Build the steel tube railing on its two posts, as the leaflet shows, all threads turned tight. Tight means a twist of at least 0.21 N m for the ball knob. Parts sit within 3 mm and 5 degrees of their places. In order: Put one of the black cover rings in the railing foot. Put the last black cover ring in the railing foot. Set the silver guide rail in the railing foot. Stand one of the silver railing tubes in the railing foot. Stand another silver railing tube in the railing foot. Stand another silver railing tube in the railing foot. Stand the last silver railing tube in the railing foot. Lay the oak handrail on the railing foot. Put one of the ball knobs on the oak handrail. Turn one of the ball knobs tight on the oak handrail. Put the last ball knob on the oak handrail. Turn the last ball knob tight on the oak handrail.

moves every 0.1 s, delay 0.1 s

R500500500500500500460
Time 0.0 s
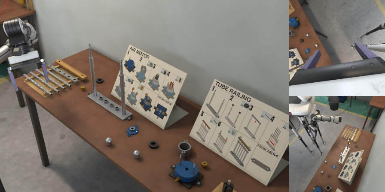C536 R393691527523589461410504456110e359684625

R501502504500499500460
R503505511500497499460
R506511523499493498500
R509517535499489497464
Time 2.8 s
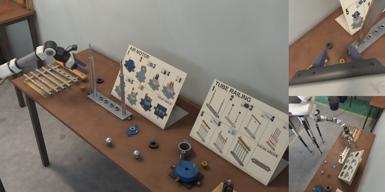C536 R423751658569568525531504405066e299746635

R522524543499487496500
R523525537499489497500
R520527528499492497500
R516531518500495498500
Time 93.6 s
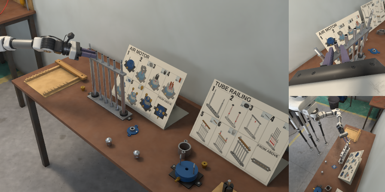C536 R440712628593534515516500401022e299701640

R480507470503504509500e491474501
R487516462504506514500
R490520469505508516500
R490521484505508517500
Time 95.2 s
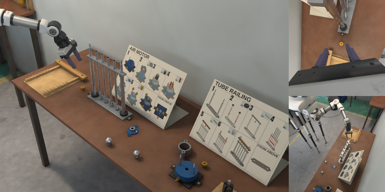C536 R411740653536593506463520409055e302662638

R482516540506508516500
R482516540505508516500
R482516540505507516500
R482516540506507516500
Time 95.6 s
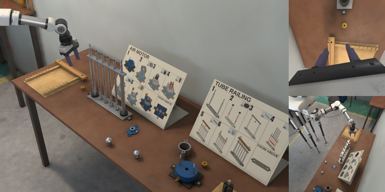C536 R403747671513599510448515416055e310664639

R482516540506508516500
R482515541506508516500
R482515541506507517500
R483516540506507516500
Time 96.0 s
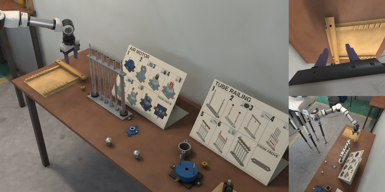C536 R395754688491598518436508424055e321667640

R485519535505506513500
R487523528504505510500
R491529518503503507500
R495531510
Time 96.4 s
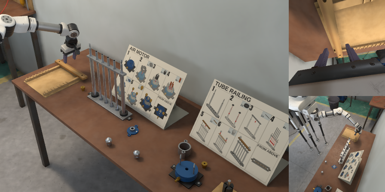C536 R389763702475593525429500430055e331675640

R498525505
R499515502
R499507500
R499503500
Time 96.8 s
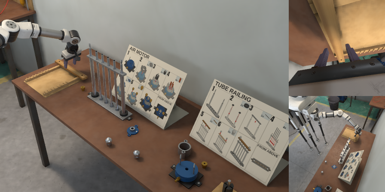C536 R388772704473593526429499430055e334682640

hold
hold
hold
R500504500
R500508500
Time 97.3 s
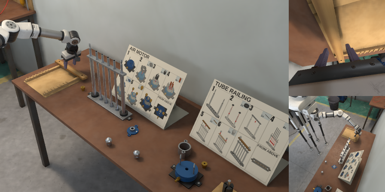C536 R387772704473593526429499430055e334683640

R500514500
R500517500
R500514500
R500509500
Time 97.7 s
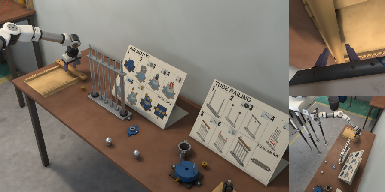C536 R387778704473593526429499430055e335686640

R500504500
hold
R501500500500500500465
hold
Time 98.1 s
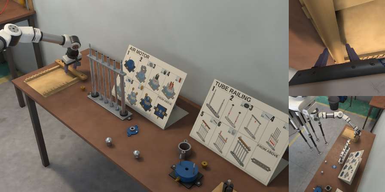C536 R387780704473593526429499430055e336688640

R500500500
hold
hold
hold
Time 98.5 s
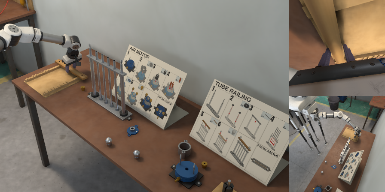C536 R387780704473593526429499430034e336688640

hold
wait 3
R500491500
R500481499
R501468497
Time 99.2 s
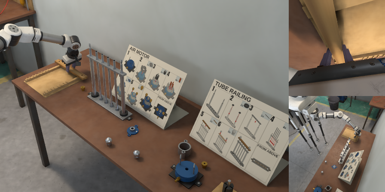C536 R387779704473593526428499430033e335687640

R503458492
R507452486
R509451480
R510451477
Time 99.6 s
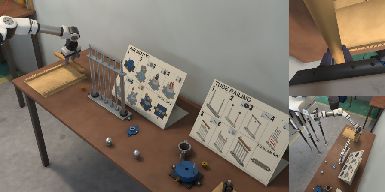C536 R389762701474593527429500430033e332675640

R510450477
R511450476
R511450476500501501500
R511451476e496481494
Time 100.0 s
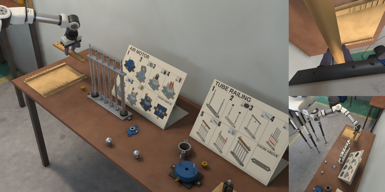C536 R393741691474593526429500430033e330661637

R511451476e495492498
R510451477e498489496
R511451477
R512450476
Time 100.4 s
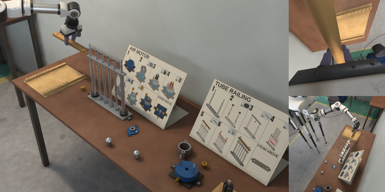C536 R398719681473593527428500430033e328654635

R511451476499500500500e506483491
R509456479e505491495
R508464483
R506475488
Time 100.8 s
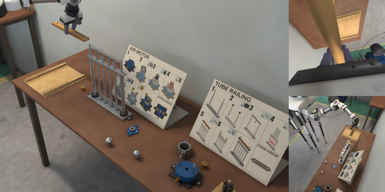C536 R403699671474593526428499430033e330647631

R504484492
R501492497
hold
hold
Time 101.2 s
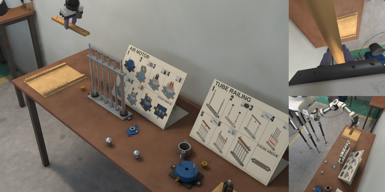C536 R405691667473593526429499430033e332644630

hold
hold
B500497500
B500492500
B500485500
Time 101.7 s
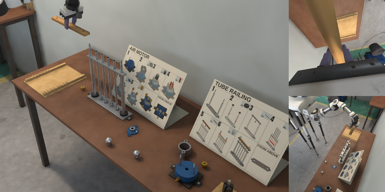C536 R405691667474593526429499430033e332644629

B500479500
B500474501
B500469501
B500465501
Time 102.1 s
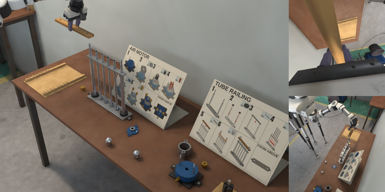C536 R411691660473593526429499430033e338644623

B500462500
B500460500
B500459501
B500458501
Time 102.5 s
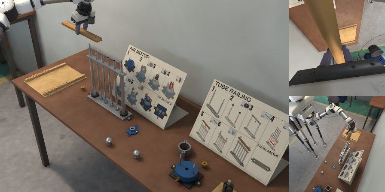C536 R423691649473593526429499430033e349644612

B499458501
B499460500
B500462500
B500465501
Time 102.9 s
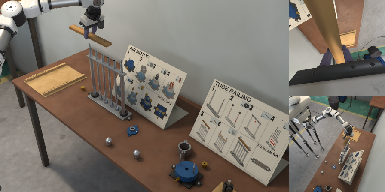C536 R435691636473593526429499430033e362644600

B500469501
B500474500
B500479500
B500485500
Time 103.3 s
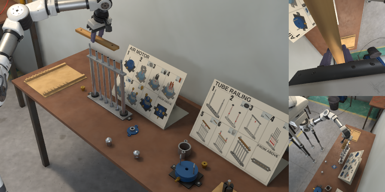C536 R444691627473593526429499430033e371644590

B500491500
hold
hold
R501500499
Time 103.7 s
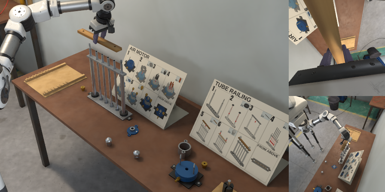C536 R447691625473593526429499430033e374644587

R506500494
R512502488
R516507485
R516512485500500499500
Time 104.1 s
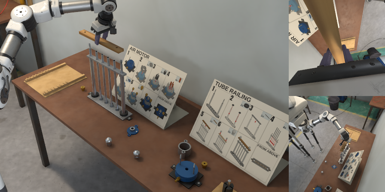C536 R450692622473593526429499430033e376644587

R510514491
R503513497
R500508500
R500504500
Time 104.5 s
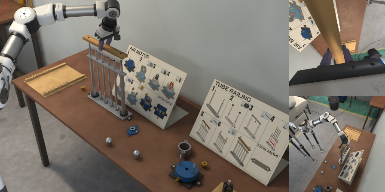C536 R453697618474593526429500430033e379646587

hold
hold
hold
R499503500
R500506500
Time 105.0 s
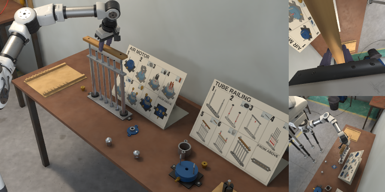C536 R453698618474593526429500430033e379647587

R500508501
R500509500
R500508500
R500507500
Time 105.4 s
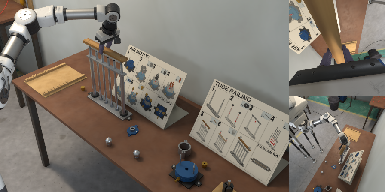C536 R453702619474593526429500430033e379648588

R500505500
R500503500
hold
hold
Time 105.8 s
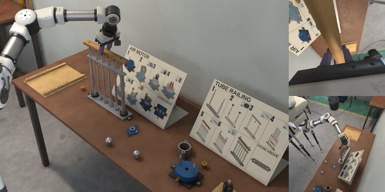C536 R453704619474593526429500430033e379649589

hold
R500502500
R500504500
R500507500
R500509500
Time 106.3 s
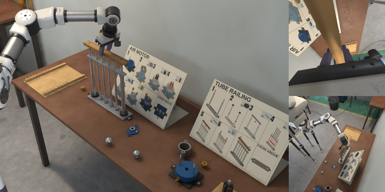C536 R453705619474593526429500430033e379649589

R500508500
R500505500
hold
hold
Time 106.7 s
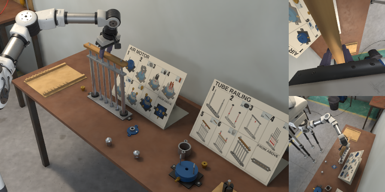C536 R453708619474593526429500430033e379651589

R500501500499500500514
hold
R500501500500500500500
hold
hold
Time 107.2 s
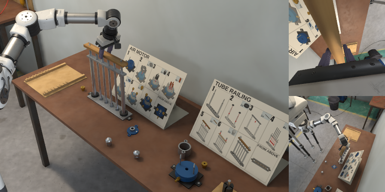C536 R453708619474593526429500430047e379651589

hold
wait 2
R502491497
R504482493500500500511
R501478482499499499500
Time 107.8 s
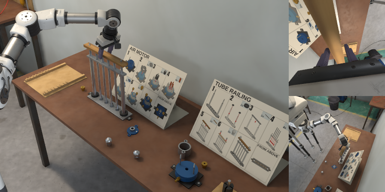C536 R454707618474593526429500430047e379650589

R495480470499497498500
R489486461498495497500
R486494455498494497500
R489505455497493497500e485502504
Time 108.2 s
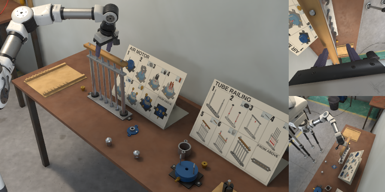C536 R452699607476594524432501427058e375645587

R494516457497493496500e491516510
R500528461496492495500
R505536464496492495500
R507539464497492496500
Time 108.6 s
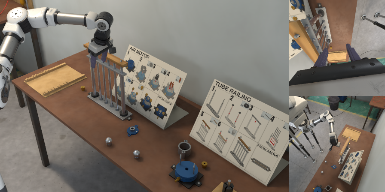C536 R450706587481597517441502419058e371650591

R508540465497492496500
R508540465496492495500
R508540465496492494500
R508540465497492495500
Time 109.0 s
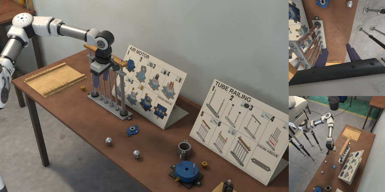C536 R452721573485598511450502414058e374655592

R508540465497492495500
R508540466497492495500
R508539466497492495500
R509539466497493495500
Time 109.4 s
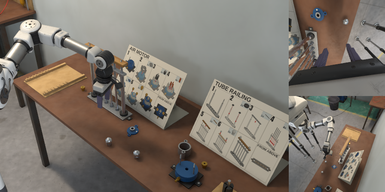C536 R456739558491599506461502408058e380664593

R509540467497493495500
R507540473497494495500e514527500
R505538480498495496500e511526500
R502536489499497498500
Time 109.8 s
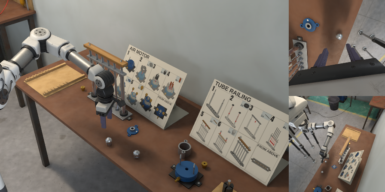C536 R459756544498600501470500404058e388674593

R501533496
R501524499
R500514500
R500507500
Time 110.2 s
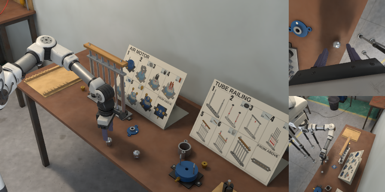C536 R460770541499600500473500404058e391682593

R500503501
hold
hold
hold
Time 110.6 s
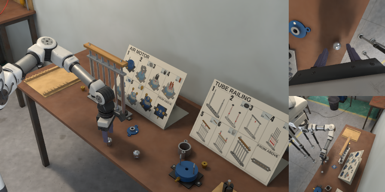C536 R460772541500600500473500404058e391683593

R500504500
R500510500
R500516500
R500519500
R500516500
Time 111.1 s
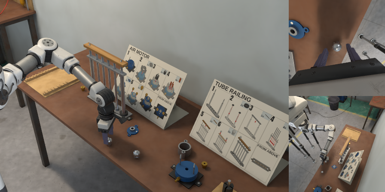C536 R460777541500600500473500404058e392686593

R500511500
hold
hold
R500500500
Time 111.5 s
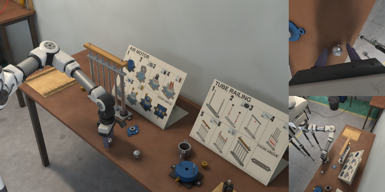C536 R460781541500600500473500404058e393688592

R500500500500500500460
hold
hold
hold
hold
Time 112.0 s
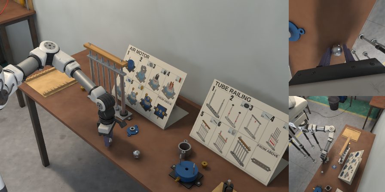C536 R460781541500600500473500404032e393688592

hold
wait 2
R500492500
R499482501
R498469505500498500500
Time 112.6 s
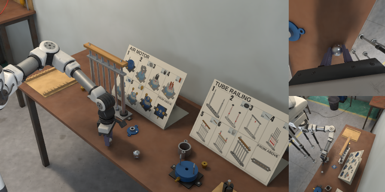C536 R460780541500600500473500404031e393687592

R496461511500495500500
R492459522500490500500
R488460532500486500500
R486461536500484500500
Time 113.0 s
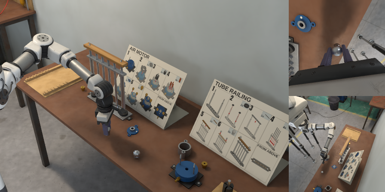C536 R458765546500600500480500402031e386678595

R486461537500484500500
R487461537500484501500
R487462538500484501500
R487462538500484500500
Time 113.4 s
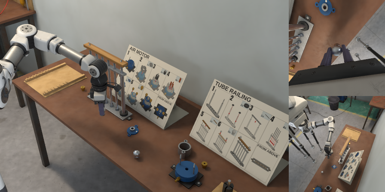C536 R452748562500600500505500400031e370668597

R487462538500483500500
R487462538500483500500
R488463539500484500500
R488463539501484501500
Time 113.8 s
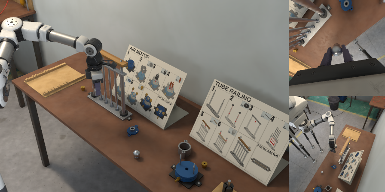C536 R447731579500600500529500404031e358660595

R489463540501484501500e486498499
R490464540500484500500e488505501
R490466542500483500500e491499499
R490465542500483500500e496489496
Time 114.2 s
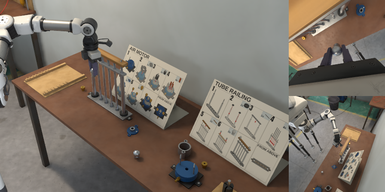C536 R442716596500600500551500414031e351658594

R491464542500483500500
R492465542501484500500
R492466543501484500500
R492467543500483500500
